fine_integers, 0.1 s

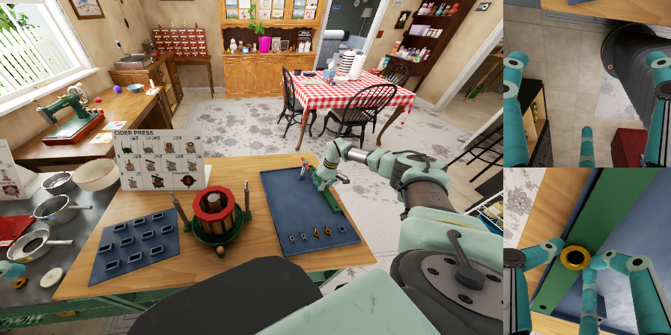R 482 -547 30, 0 -1 -100, 20 98 -1, 23, tips 0 -39 146, 6 8 138, -6 8 138. L 294 380 365, 0 0 -100, 35 -93 0, 142, tips 0 82 147, 71 -41 147, -71 -41 147. Base. Head -22 43. Camera 105 -22 674, 67 -27 -69, -37 -93 1
48208,-54739,2966,3203,31229,-181,2310,0,-3877,14574,562,793,13791,-645,786,13798,29363,38008,36473,-30869,-5661,26,14210,0,8200,14657,7110,-4105,14653,-7107,-4104,14654,0,0,0,-3774,7532

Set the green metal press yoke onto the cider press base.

48275,-54420,3289,3203,31226,-59,810,0,-495,13288,-831,-613,12792,755,-619,12798,29353,38078,36454,-30862,-5666,12,14210,0,8202,14656,7110,-4105,14653,-7108,-4105,14653,22,24,5,-3766,7533
